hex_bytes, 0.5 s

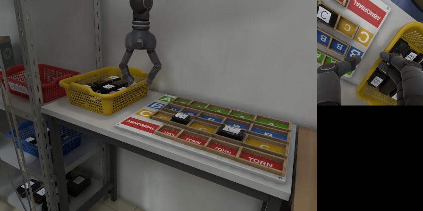R -56 273 889, 0 100 1, -100 0 4, 45, tips 0 -35 177, 15 33 178, -15 33 178. Base. Camera 398, 2 39 92, 100 -5 0

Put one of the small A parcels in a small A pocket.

53ACCC827800808C3DB3F800800800800800800800800800800800800
